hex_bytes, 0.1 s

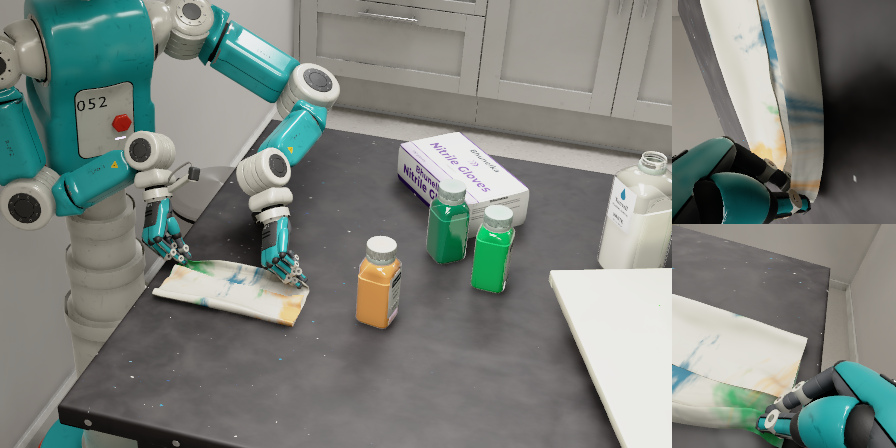R -194 871 1245, 60 79 -10, -46 25 -85, 0, tips 11 28 83, 10 37 84, 4 29 45, -6 27 40, -14 27 36. L -23 871 1195, 69 71 -17, 46 -24 86, 0, tips 9 -27 83, 11 -37 84, 4 -29 45, -7 -27 40, -14 -27 36. Camera 888, 2 54 84, 100 -3 0

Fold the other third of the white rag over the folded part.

81D8177E28D47C98A8FFF8008008008008008008008008008008008008008008007DB7E67DF76983089EFE8800800800800800800800800800800800800800800800
